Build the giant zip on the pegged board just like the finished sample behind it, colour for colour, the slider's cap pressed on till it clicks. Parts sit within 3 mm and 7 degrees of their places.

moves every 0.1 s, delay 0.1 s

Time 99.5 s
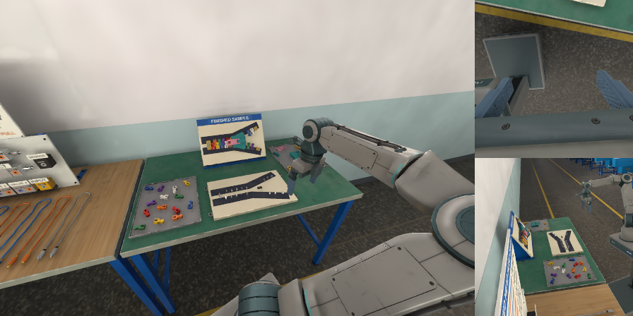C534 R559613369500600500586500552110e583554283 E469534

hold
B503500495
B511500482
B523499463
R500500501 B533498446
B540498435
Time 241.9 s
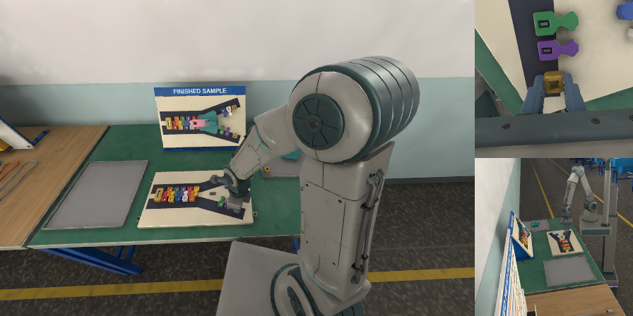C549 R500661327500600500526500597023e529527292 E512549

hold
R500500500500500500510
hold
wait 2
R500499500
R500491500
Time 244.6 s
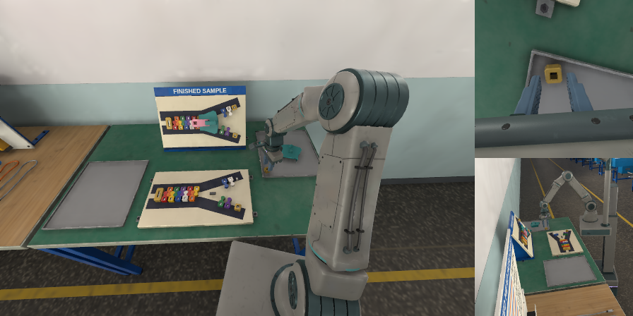C549 R534658376500600500462500593033e548538314 E512549

R499517499
R500513500
R500508499
R500503500
hold
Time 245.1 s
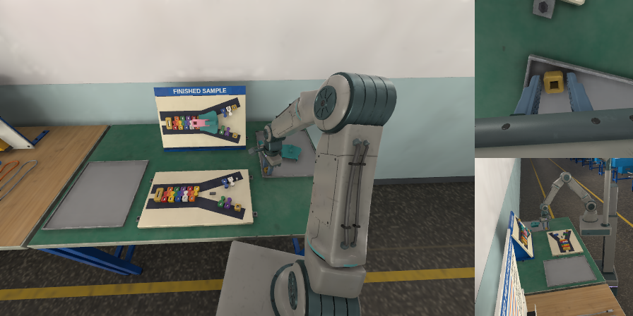C549 R534665376500600500462500593033e548541318 E512549

hold
R500500500500500500467
hold
hold
hold
R500495500
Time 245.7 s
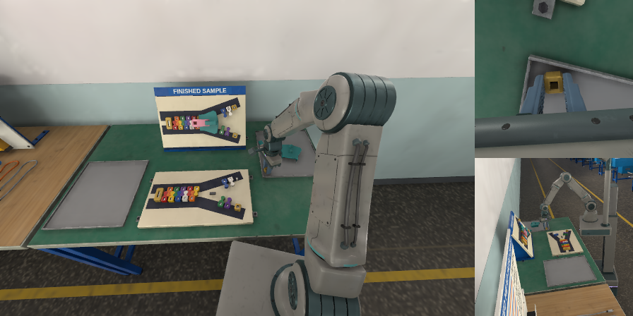C549 R534665376500600500462500593023e548541318 E512549

R500488500
R496477498
R488466495
R475464490
R460472484500501500500
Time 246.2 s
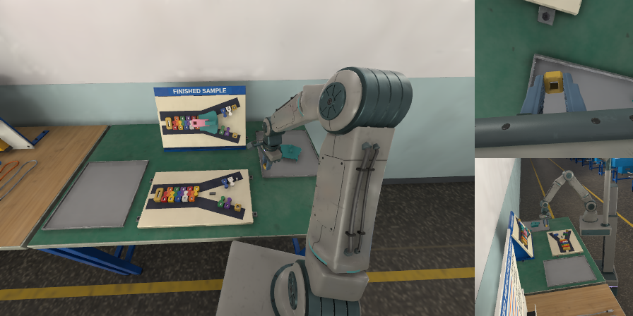C549 R531654375500600500462500593023e547537312 E512549

R450485479
R446494478
R447503478500501500500
R450510480
R462516485
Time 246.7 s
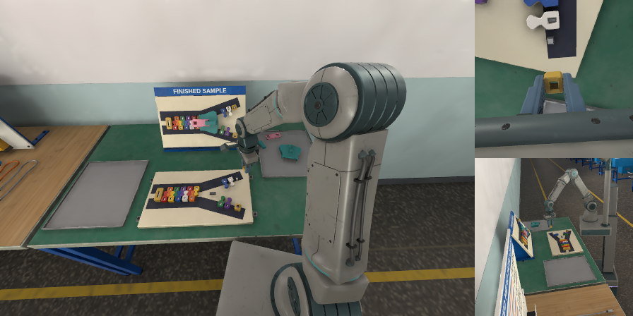C549 R505649364500600501464500593023e538532305 E512549

R480518492500500500500
R495515498
hold
R500502500
hold
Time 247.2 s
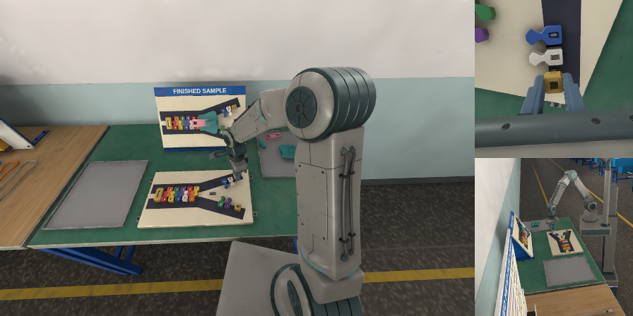C549 R498656361500600501464500593023e532534308 E512549

hold
R501504500
R501508500
R500510500
R500509500
R500508500
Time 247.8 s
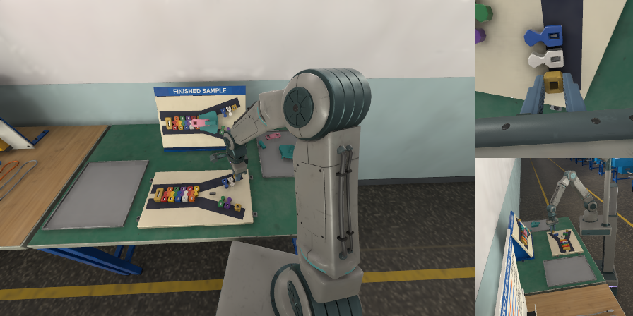C549 R498658361500600500464500593023e531536310 E512549

R500507500
R500504500
hold
hold
R500500500500501500538
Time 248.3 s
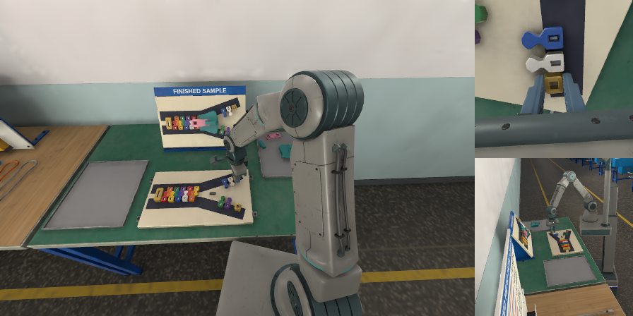C549 R498661361500600501464500593023e531537311 E512549

hold
hold
hold
R501496500
R501488500
